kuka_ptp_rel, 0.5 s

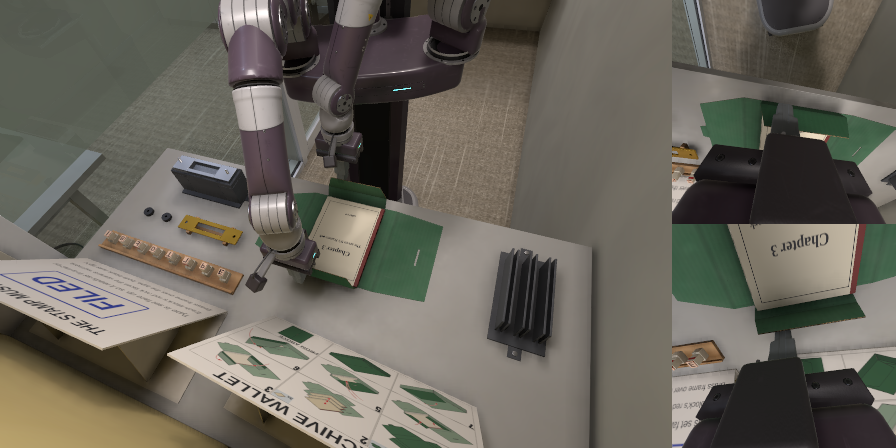R joints -4 56 9 71 -1 44 -157, 568 -161 66, 1 -1 -100, 32 95 -1, 0. L joints -48 11 58 82 -2 27 -149, 306 -78 69, 4 -1 -100, 32 95 0, 0. Torso joints 769. Base. Camera 873 -5 722, -54 -11 -83, -3 99 -11

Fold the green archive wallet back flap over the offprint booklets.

R: PTP_REL {A1 -2.01, A2 -6.56, A3 4.80, A4 9.73, A5 -0.27, A6 -8.10, A7 2.32}
L: PTP_REL {A1 2.21, A2 6.72, A3 -2.51, A4 -6.15, A5 0.47, A6 2.04, A7 -2.67}
